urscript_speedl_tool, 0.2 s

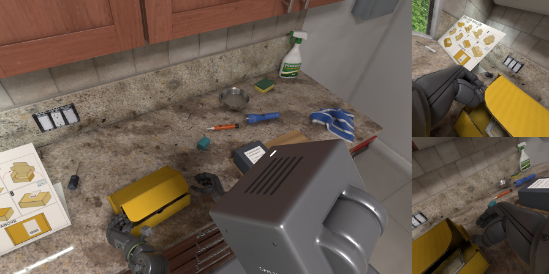R -2 753 500, -87 39 32, 34 -2 94, 25, tips 13 21 105, 18 58 105, 3 59 105, -10 58 102, -23 60 92. L -220 760 376, -9 37 92, 100 0 9, 1, tips 13 -31 104, 18 -45 105, 3 -44 105, -11 -41 101, -23 -41 92. Base. Camera 868, 3 73 69, 100 -4 0

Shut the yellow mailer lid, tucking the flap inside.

speedl(in_tool([0.075, 0.066, -0.025, 0.65, -0.52, -0.91]), a=5) # right
rq_move(155) # right
set_thumb([0.000, -0.005, 0.000]) # right
set_index([0.000, 0.010, -0.002]) # right
set_middle([0.000, 0.000, 0.000]) # right
set_ring([0.000, 0.009, 0.000]) # right
set_little([0.000, 0.007, 0.000]) # right
speedl(in_tool([0.001, 0.003, 0.000, 0.00, 0.00, 0.00]), a=5) # left
rq_move(255) # left
set_thumb([0.000, 0.000, 0.000]) # left
set_index([0.000, 0.000, 0.000]) # left
set_middle([0.000, 0.000, 0.000]) # left
set_ring([0.000, 0.000, 0.000]) # left
set_little([0.000, 0.000, 0.000]) # left
set_base([0.000, 0.000, 0.00])
